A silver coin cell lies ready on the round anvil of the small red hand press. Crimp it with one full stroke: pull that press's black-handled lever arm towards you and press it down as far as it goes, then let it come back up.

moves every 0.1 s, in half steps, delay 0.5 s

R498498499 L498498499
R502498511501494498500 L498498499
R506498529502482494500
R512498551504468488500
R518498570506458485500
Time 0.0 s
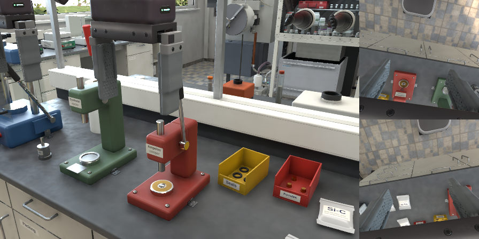C522 R487532344500600501417500556094e449439299 L429533381499600500417500556094e378440351

R521498583507452483500
R521498585509450482500
R521498585509448482500
R521498583509448482500
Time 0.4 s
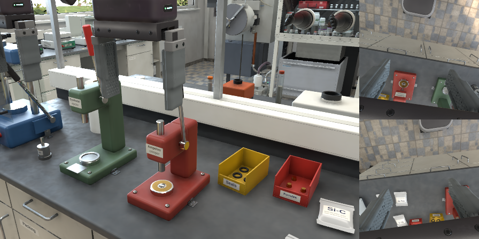C522 R487531347502600502414501551094e450439300 L429533381499600500417500556094e378440351

R519496581509450482500
R518496580509448482500
R519496579510448483500
R519496579510450483500
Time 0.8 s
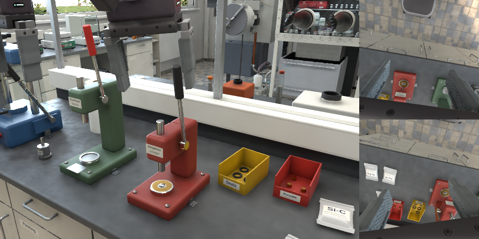C522 R492531365513599509402511517094e453441308 L429533382499600500417500556094e378440351

R516496579509450482500
R517496577510448480500
R517496575510448480500
R515496573509450482500
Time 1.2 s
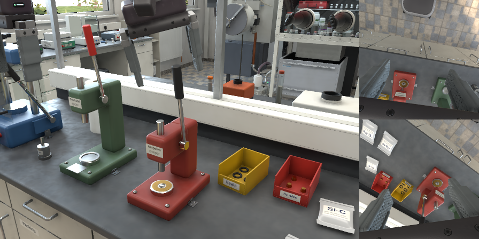C522 R497531383520596520405524481094e456444317 L429533382499600500417500556094e378440351

R515496568509454484500
R513496557508460486500
R509498542506470489500
R504498528506480492500
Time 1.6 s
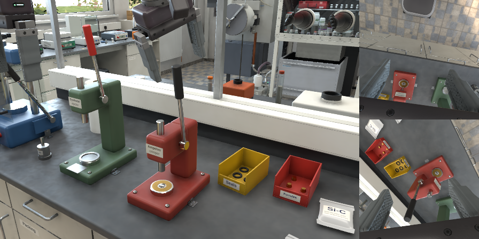C522 R501530399522592533421537450094e459448324 L429533382500600500417500556094e378440351

R503496517504488495500
hold
hold
hold
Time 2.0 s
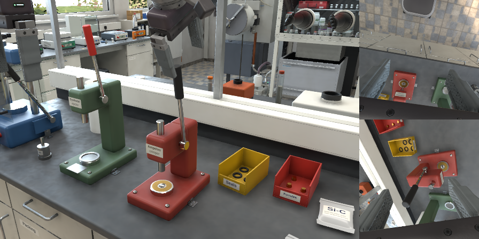C522 R503530412520588543442546433094e463453330 L429533382500600500417500556094e378440351

hold
hold
R495498496
hold
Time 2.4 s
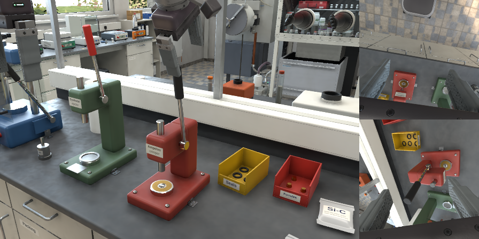C522 R504530416519586547451550428094e464455333 L429533381500600500417500556094e378440351

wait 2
R495502516502498501500
R490508540
R486518562500498503500
R484526573499498504500
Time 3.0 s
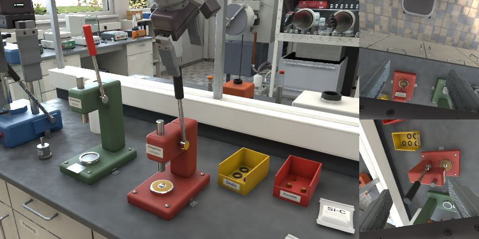C522 R504530416519586547451550428094e464455332 L429533381499600500417500556094e378440351

R484536575501498506500
R487542572502498504500
R488550566502498504500
R490554557502498504500
R492554544502498504500
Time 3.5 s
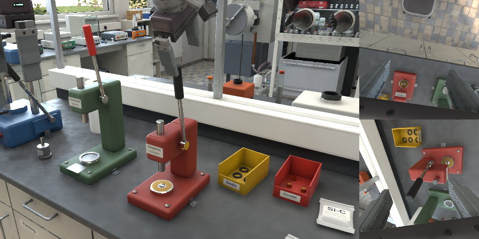C522 R503532423517586547451549428094e465460338 L429533381499600500417500556094e378440351

R496546532502498504474
R497536520
R499524512502498501460
R498512503502500501460
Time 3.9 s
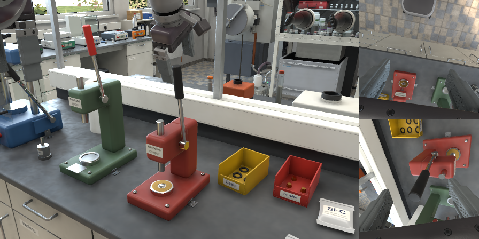C522 R500541439513587547451547427094e467474350 L429533382500600500417500556094e378440351

R498502499502500501460
R502500504504500498490
R504500505508500496490
R504502505508500496490
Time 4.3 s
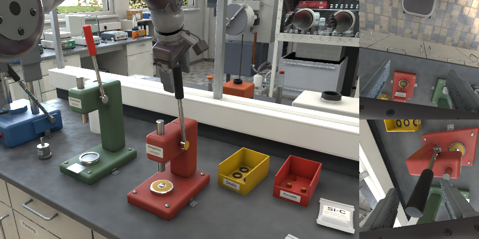C522 R499551447510588547450546426068e468486357 L429533382500600500417500556094e378440351

R502502504
hold
hold
R492504491517500490500
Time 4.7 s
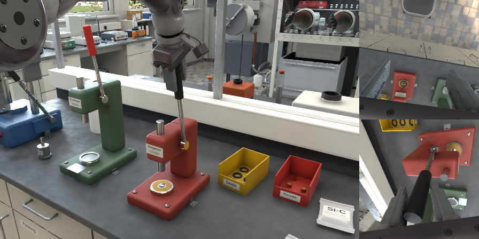C522 R499552447508589545450542425038e469490358 L429533381500600500417500556094e378440351

R481508476523500485500
R466516455533500479500
R456522445537498477500
R464520454529500481500
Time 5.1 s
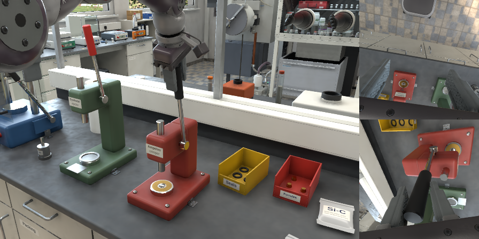C522 R499552447508589544450542424037e469490358 L429533382500600500417500556094e378440351

R478516469516502485500e477500471 Le502500501
R485514479512500487490e481528466 Le502500501
R482516477514498488490e475540459 Le500500503
R481518476514500488490e475542459 Le500500500
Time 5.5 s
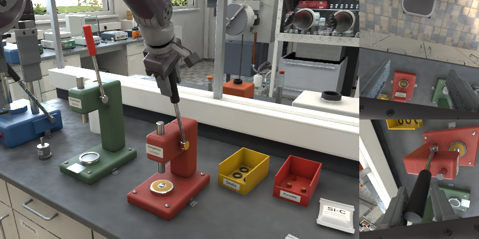C522 R495553442513583554453553430037e465477352 L429533381499600500417500556094e378440351

R484516478514500488500e476546458 Le501500498
R484518478516500489500e472558450 Le500500503
R479524472519500484490e468578436 Le502500501
R473534463523500482500e465584429 Le500500503
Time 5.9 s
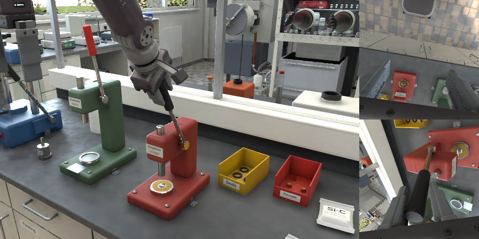C522 R490557434520574565458566438035e461473345 L429533382499600499417500556094e378440351

R471542459527500480500e469568447
R468552456531500478500e478550476
R464564454535498476490
R464574454535498476500
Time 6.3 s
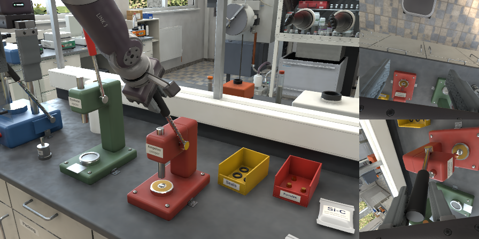C522 R487560430524568570461573443033e457480337 L429533382500600499417500556094e378440351

R469574457535498476490e496572542
R475574464531498478490e499584552
R480566470529500481490e498588546 Le498506499
R482556477525500483490e498588536 Le500500500
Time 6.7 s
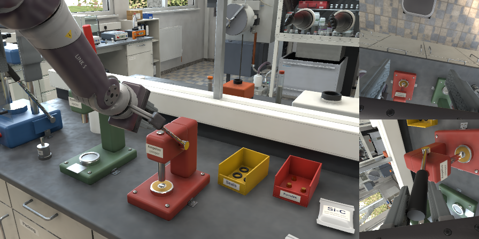C522 R482569422532551580471585457030e451491327 L429533382499600499417500556094e378440351

R485552479521500485490e499582529 Le503496502
R487546481517498487490e497572520 Le503498502
R489540482514500488500e498564513 Le500500503
R489534484511500488500e499554512
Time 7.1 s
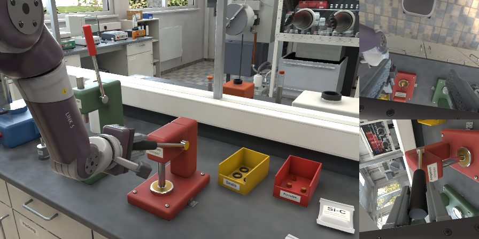C522 R478582415537529588483596476026e450502334 L429533382499600500417500556094e378440351

R491530486509500492500e497550510 Le498504499
R491526486508500493500
R492524487508500493500
hold
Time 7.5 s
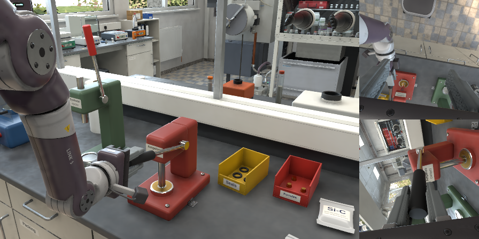C522 R477589414538516591490599487026e450514340 L429533381499600500417500556094e379440351

hold
R493510490496500499500
R495492494488500506500
R500464503482500511500
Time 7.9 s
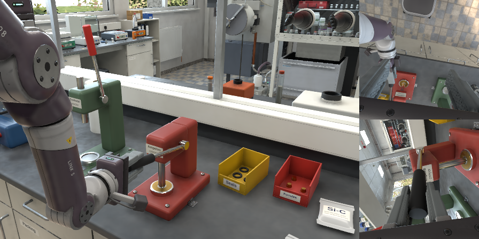C522 R477591413539512591492599490026e451519341 L429533381500600500417500556094e378440351

R504448511479500512500
R510440520478500513500
R514438528478500513500
R520434537480500513500
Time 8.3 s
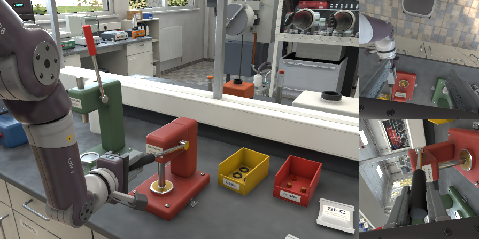C522 R477590413539515591491599487025e451518341 L429533381499600500417500556094e378440351

R527434545482500511500
R531438553483500510500
R536442559483500510500
R540450564484500511490
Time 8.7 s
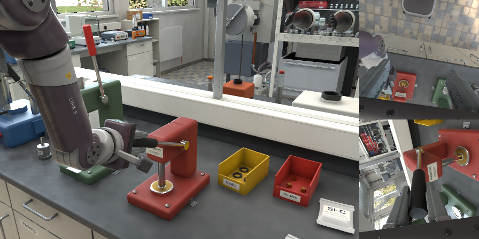C522 R478579416535536586479593470026e452496338 L429533381499600500417500556094e378440351

R543458569484500511490e530490544
R547468574484500511490e534502558
R547476577486500509490
R542488568490500507490
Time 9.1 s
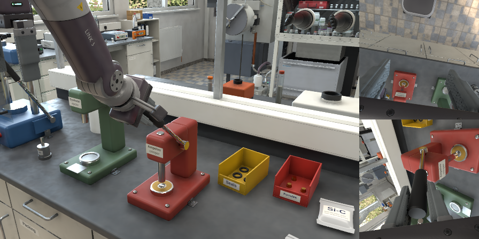C522 R484564425527562574465578448029e454481336 L429533381500600500417500556094e378440351

R536496559495500504536
R528502546503500500500
R514500525503500500500
hold
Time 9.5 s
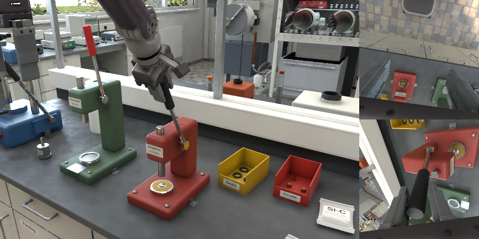C522 R492554437517580558455559433033e461476345 L429533381500600500417500556094e379439351

hold
hold
R500500500
R502500501500500500524
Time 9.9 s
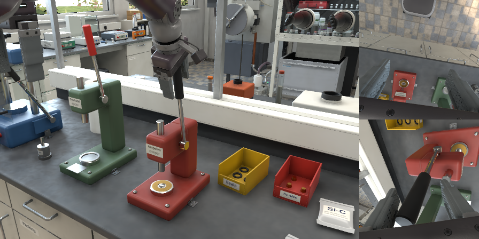C522 R499554448511586550452549427070e467488355 L430533383499600499417500556094e379439351

R497484490
R493462475501500498500
R486438455504500498500
R481422439
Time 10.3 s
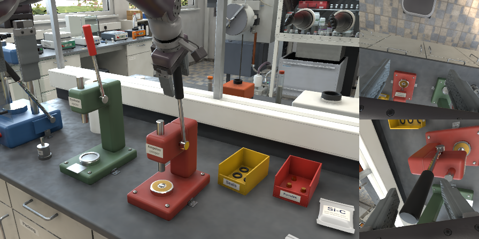C522 R499552447512585552452551428070e468489355 L429533381500600500417500556094e378439351

R479422427501500498500
R477432423501500498500
R473448418502500497500
R470462416502500497500
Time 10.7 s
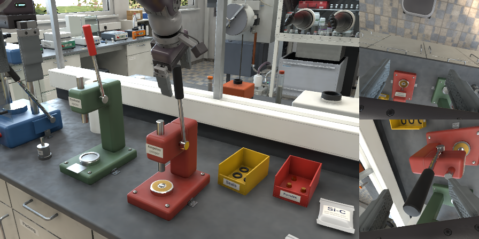C522 R499548445512584552452551429094e467485353 L430533382499600499417500556094e379439351

R473480425501500498500
R478494442500500500500
R487500468
R494500488
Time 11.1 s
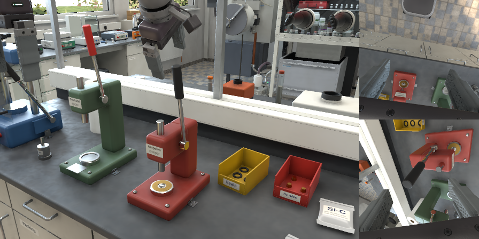C522 R494533430514582555453554430094e462467340 L429533381500600500417500556094e379439351

hold
hold
hold
hold
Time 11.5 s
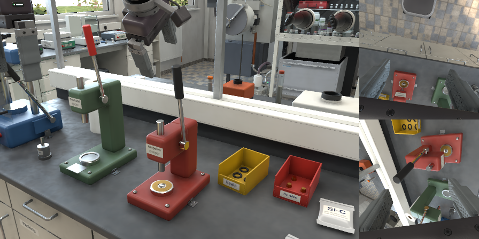C522 R490530416515581557454557432094e457457326 L429533381499600500417500556094e379439351

hold
R495498496
R497498498
hold
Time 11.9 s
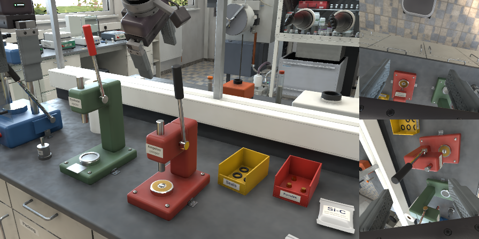C522 R490530416515582556454556431094e456456325 L430533382499600500417500556094e379439351

hold
hold
hold
hold
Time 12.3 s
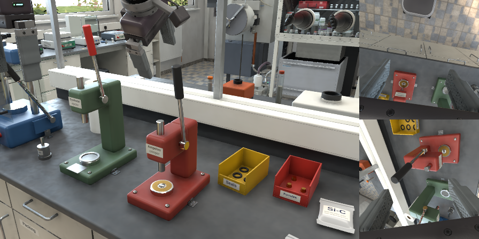C522 R489530416515582556454556431094e456456325 L429533381500600500417500556094e379439351

hold
hold
hold
hold
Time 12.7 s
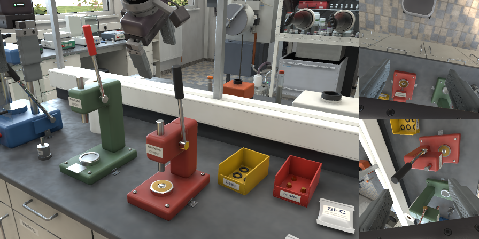C522 R489530416515582556454556431094e456456325 L429533382499600500417500556094e379439351

hold
hold
hold
hold
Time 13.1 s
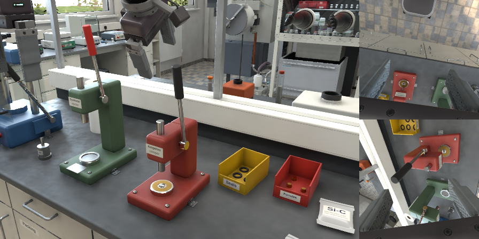C522 R489530416515582556454556431094e456456325 L429533381500600500417500556094e379439351

hold
hold
hold
hold
